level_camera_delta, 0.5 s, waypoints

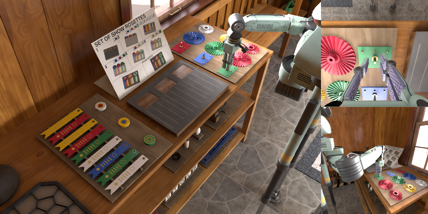R 354 1080 1341, 0 100 0, -65 0 -76, 31. Base. Camera 1132, 0 72 69, 100 0 0

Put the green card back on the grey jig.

R500521500500500500500
